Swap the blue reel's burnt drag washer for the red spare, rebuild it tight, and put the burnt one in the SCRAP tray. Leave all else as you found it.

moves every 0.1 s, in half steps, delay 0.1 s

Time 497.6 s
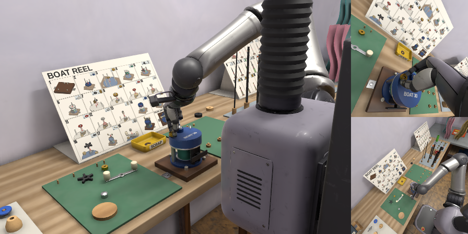C521 R495580437500600500467500594005t512526604i513551605m505538553r491536547e569505436

Rt499499500i500501500
Rt499498500i499502500
Rt500497500i500503500
Rt501496500i500503500
Rt500497500
Ri500502499m500499502r501499503
R500498500t501500500m500499504r501499504
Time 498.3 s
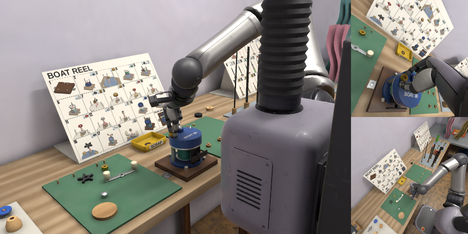C521 R495580437500600500467500594012t512522604i513556606m505538553r491536547e569505436

Ri500501500m500499507r500500505
R499498498500492500500m500499506r500499505
R497500499499454498500m500499503r500499504
R497500499499412498500m500500502r500499503e584560538
R500500500500382500500m500500502r500500502
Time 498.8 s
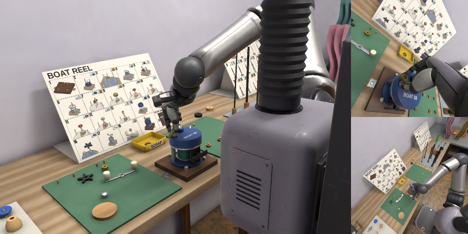C521 R495580437501600500453501588012t513522604i513557606m505536560r492534554e571506437

R500498500499378503500
R497498499501410502500
R496498497501452502500m500501501
hold
R499498498500496500500
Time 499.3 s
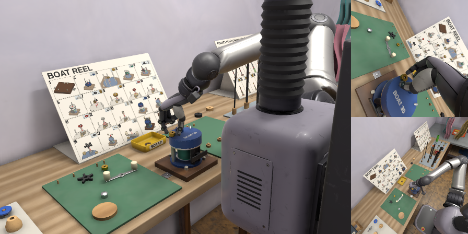C521 R495580437500600500409500541012t513522604i513557606m505536562r492534555e588521444

hold
hold
R500500500t500503500i500496500
Rt500504500i500494500
Rt500504500i500494500
Rt500504501i500494500
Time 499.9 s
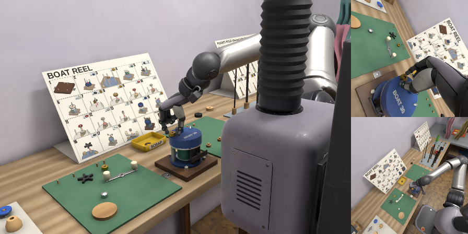C521 R495580437500600500408500540009t513524604i513554606m505536562r492534555e589522444

Rt500499500i500498499
R499500498t500504499i501493498
Rt501510496i502488495m500500497r500500497
R499500498500502500500t501514495i502485494
R499500498500518500500t501513496
R499498498500536500500t501513496i503485495m500500497r500500498
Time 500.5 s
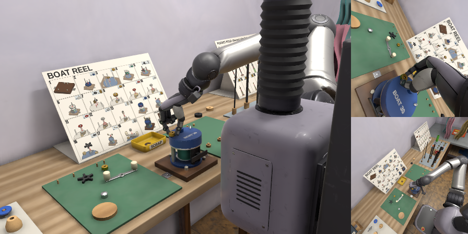C521 R495581437500600500409500541005t513526604i513551605m506537560r492534553e589522444

R501498497502548499500r500500498e470466490
R501498497502552499500m500500497r500500498
R501500497502554499500m500500497r500500498
R499500498500554500500
R499498498500554500500t504513496m500500498r500501498
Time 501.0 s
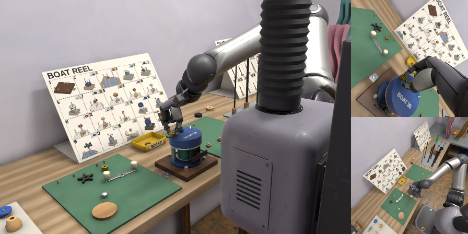C521 R495580437501600500429500570005t511526604i515551606m506537556r492534550e582515442

R501498497500554500500
R501498497500554500500m500501498r500501498
R499500498502550499500e450472481
R498500496502536499500
hold
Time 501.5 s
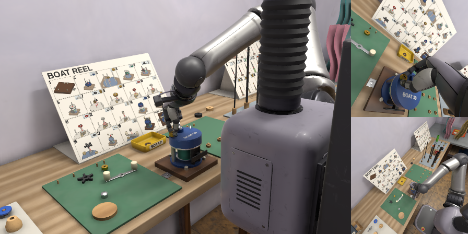C521 R495580437500600500462500592006t512526604i515550606m506538553r492535548e571506437

R499498498
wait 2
Rt502507498i500493498
Rt500501500i500500501
Rt500498500i500501500
Rt500497500i500502500
R499500498t500496500i500503499
hold
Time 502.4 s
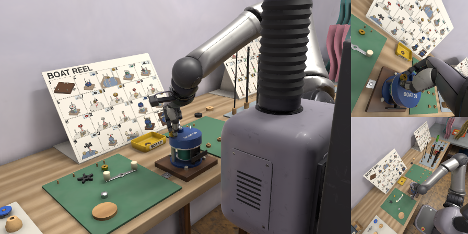C521 R495580437501600500466500594009t512524604i515552606m506538553r492535548e569505436

Rt500499500i500504500m500500501r500500501
Rt501500500i499503500m500499504r500499504
R499500498500482500500m500498506
R497500499498450501500m500499506r500499505
R499498498498420501500i499500500m500500505r500499504
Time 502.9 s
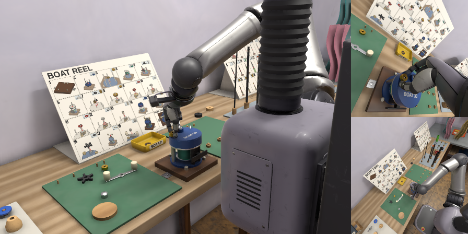C521 R495580437501600500464500593013t512522604i514557606m506537556r492534551e569506436

R500498500500404500500r500500504e590570540
R500498500501418502500
R497500499501450502500m500500501r500500501
hold
hold
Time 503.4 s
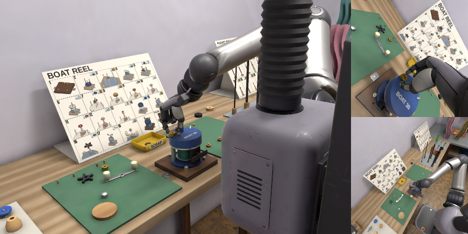C521 R495580437500600500420500560013t512522604i513557606m506536561r492534555e585517443

hold
hold
hold
Rt500503501i500495500m500500501
R499498498t500504501i500494500
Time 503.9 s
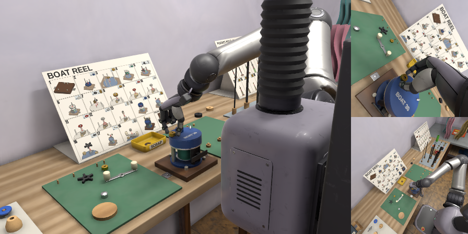C521 R495580437500600500418500558013t512522604i513557606m506536562r492534555e585518443

Rt500505500i500494500
Rt500506500i500494500
Rt500504499i500495499
Rt501509497i502490496m500500498r500500499
Rt502514495i503485494m500500497r500500497
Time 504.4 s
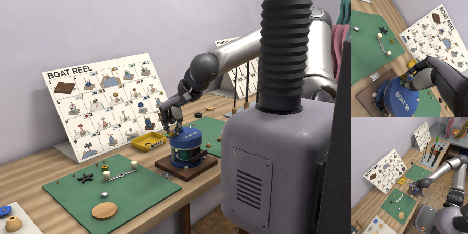C521 R495580437500600500418500558006t512525605i513552606m506536563r492534555e585517443

R501500497t502515495
Rt501515495i502485495m500500497
Rm500500497r500500498
Rr500500498
Rm500500497r500500498
